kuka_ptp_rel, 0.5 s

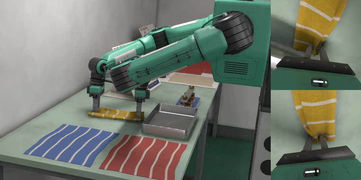R joints 70 22 -95 74 -104 72 -132, 651 -96 15, 0 4 -100, -11 99 4, 27. L joints 62 1 -95 87 -118 85 -76, 454 -124 15, 0 2 -100, 26 -97 -2, 27. Torso joints 702. Base. Camera 57 1608 614, 23 -94 -26, -97 -25 6

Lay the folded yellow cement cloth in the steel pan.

R: PTP_REL {A1 0.08, A2 -0.81, A3 -0.11, A4 -0.18, A5 -0.24, A6 0.14, A7 0.59}
R: GRIP(8.9)
L: PTP_REL {A1 0.04, A2 0.83, A3 -0.01, A4 0.92, A5 0.26, A6 0.27, A7 0.27}
L: GRIP(8.2)
